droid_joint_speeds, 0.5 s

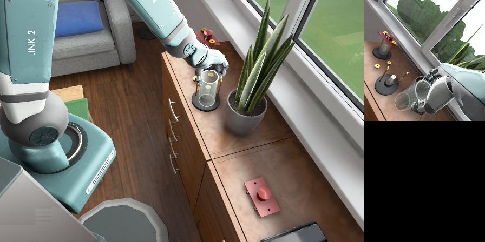R joints 33 14 134 -10 3, 483 -238 267, 8 -3 -100, 82 -57 8, 51, tips 15 13 125, 21 79 125, 4 80 126. Torso joints 763. Base. Camera -89 -353 810, 56 20 -80, 37 -93 3

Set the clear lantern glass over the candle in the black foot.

[-0.25, 0.30, -0.71, 0.55, -0.09, 0.62, 0.000, 0.000, 0.000, 0.000, 0.000, 0.000, 0.000, 0.000, 0.000, 0.000, 0.000, 0.000, 0.000]
